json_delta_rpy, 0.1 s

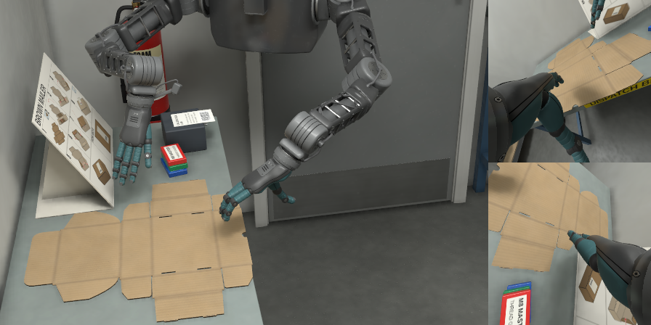R 617 -147 920, -36 -16 -92, 93 -3 -36, 30, tips 56 104 74, 27 144 97, 4 153 102, -18 145 97. L 730 186 875, 4 -5 -100, -60 80 -7, 96, tips 15 36 106, 21 -130 107, 4 -130 108, -13 -131 104. Base. Camera 2157 675 1897, -81 -29 -51, -31 95 -5

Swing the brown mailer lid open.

{"right": {"position": {"x": -0.1, "y": -0.1, "z": -2.3}}, "left": {"position": {"x": -0.1, "y": 0.1, "z": -2.1}}}
